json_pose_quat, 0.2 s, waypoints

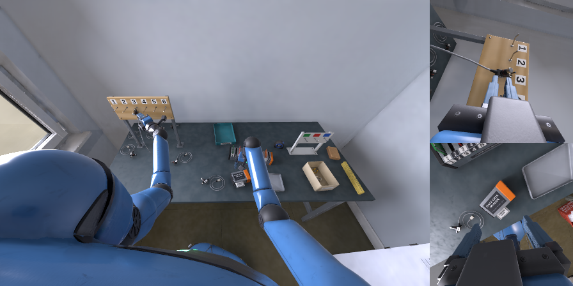R 581 25 181, 0 0 -100, 0 -100 0, 94. L 586 694 374, 40 92 0, -2 1 100, 17. Base. Camera 104 29 918, 62 24 -75, 36 -93 0
{"right": {"position": [0.581, 0.025, 0.181], "rotation": [0.000, 1.000, 0.000, -0.001], "gripper": 0.094}, "left": {"position": [0.586, 0.694, 0.374], "rotation": [0.151, 0.139, 0.694, 0.690], "gripper": 0.017}, "base": [0.000, 0.000, 0.000]}

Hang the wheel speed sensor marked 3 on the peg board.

{"right": {"position": [0.581, 0.025, 0.182]}, "left": {"position": [0.565, 0.664, 0.370], "rotation": [0.150, 0.138, 0.694, 0.691]}}
